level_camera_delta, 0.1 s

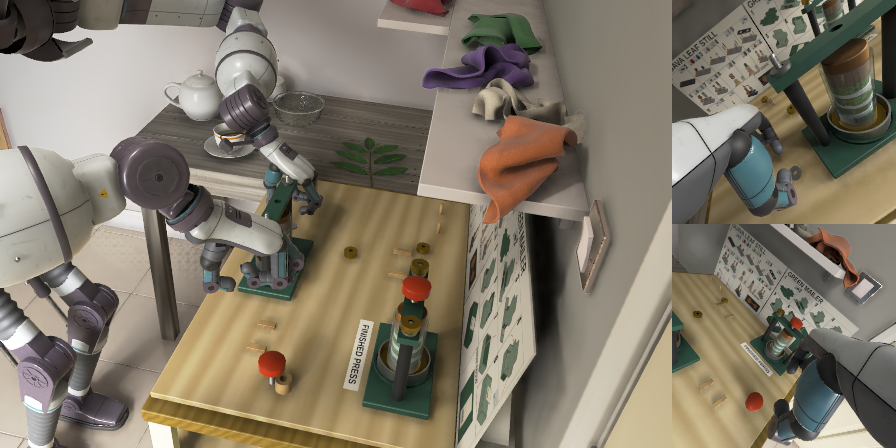R -89 610 673, 2 100 1, 99 -2 13, 29, tips 24 24 134, 25 92 135, 8 54 93. L -53 786 1135, 3 100 0, -95 3 30, 15, tips 24 -34 133, 26 -83 135, 9 -54 93. Base. Camera 841, 3 58 81, 100 -6 0

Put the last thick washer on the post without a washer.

R500500500t500500500i500500500m500500500 L499515501500500500500t500500500i500500500m500500500 B500500500
